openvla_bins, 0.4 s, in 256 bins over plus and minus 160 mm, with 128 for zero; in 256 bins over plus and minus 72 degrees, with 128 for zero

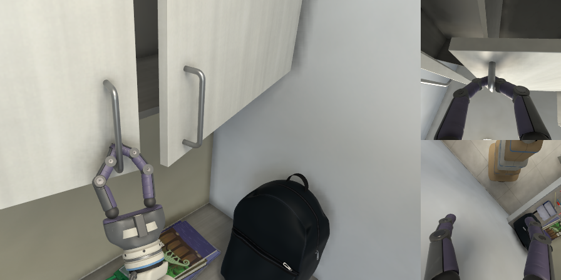R 640 182 744, -5 86 50, -100 -5 -2, 126, tips 0 -74 146, 0 74 147. L -144 19 600, -26 -96 9, -88 20 -42, 0, tips 0 4 145, 0 -5 145. Camera 1860, 5 -86 -51

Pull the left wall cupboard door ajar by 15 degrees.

128 128 128 128 128 128 255 128 128 128 128 128 128 135 134 117 128 130 129 75 128 173 150 128 76 161
